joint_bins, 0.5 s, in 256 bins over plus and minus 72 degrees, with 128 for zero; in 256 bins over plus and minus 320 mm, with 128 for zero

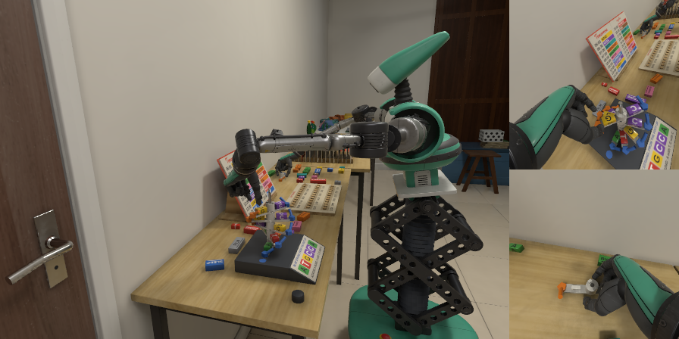R joints 100 64 -118 79 -74 19 -152, 626 -363 22, 10 43 -90, 97 -23 0, 25, tips 15 19 124, 15 74 125, 7 43 74, -10 40 66, -21 39 60. L joints 112 69 -105 38 137 -93 -59, 489 548 208, -20 -30 -93, -81 59 -1, 17, tips 15 -25 124, 15 -69 126, 7 -44 72, -10 -41 64, -21 -39 59. Torso joints 212. Base. Camera 203 1373 519, 31 -92 -25, -95 -31 -4

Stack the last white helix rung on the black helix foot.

128 128 128 128 128 128 128 48 128 130 128 128 127 128 128 128 128 128 128 128 128 128 128 133 143 129 149 122 133 136 45 128 128 128 128 128 128 128 128 128 128 128 129 128 128 128 128 128 128 128
